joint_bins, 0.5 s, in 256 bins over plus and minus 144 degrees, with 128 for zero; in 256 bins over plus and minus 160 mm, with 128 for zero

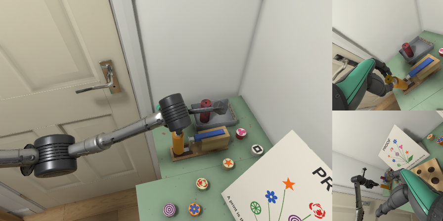R joints 2 22 -8 113 92 -50 42, 440 -46 241, -13 99 10, 95 15 -26, 96, tips 15 -12 123, 21 106 124, 4 106 125, -13 107 122, -28 104 102. L joints 40 17 -11 83 -18 -114 76, 545 365 165, 0 0 -100, -9 -100 0, 21, tips 14 -29 124, 24 -64 125, 6 -65 125, -10 -43 56, -22 -41 51. Torso joints 318. Base. Camera 473 -11 691, 7 65 -76, 98 -19 -7

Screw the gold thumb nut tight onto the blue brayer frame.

128 128 128 128 128 128 128 255 128 128 128 128 128 128 128 128 128 128 128 128 128 128 128 127 128 128 127 128 129 129 15 128 128 128 128 128 128 128 128 128 128 128 128 128 128 128 128 128 128 128
